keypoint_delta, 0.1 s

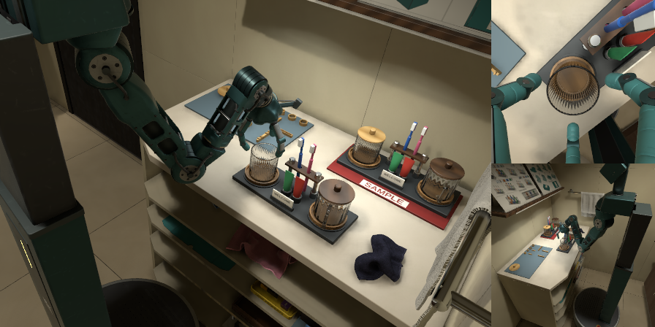R 113 684 932, 16 99 2, -39 8 -92, 92, tips 0 -54 152, 47 27 152, -47 27 152. Base. Camera 821, 5 63 77, 100 -8 0

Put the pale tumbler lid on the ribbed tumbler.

R497500515490501480508498520t500512500i490494500m510494500 B500500500
